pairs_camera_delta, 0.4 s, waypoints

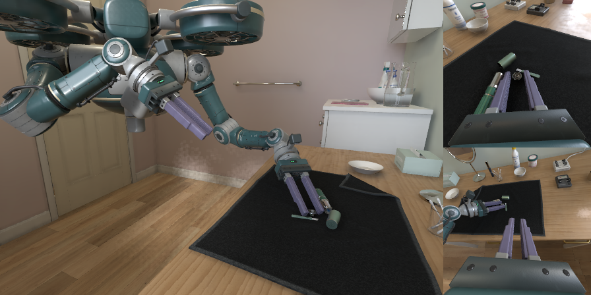R -36 -33 474, 74 67 -5, -46 45 -77, 13. L 209 143 549, 17 72 -67, -98 4 -20, 29. Camera 291, 0 -97 -25

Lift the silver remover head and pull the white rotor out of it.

R: position x=+0 y=+0 z=+0 | L: position x=+0 y=+0 z=+0 rotation rx=+0.5 ry=+0.0 rz=-0.2 grip=-6
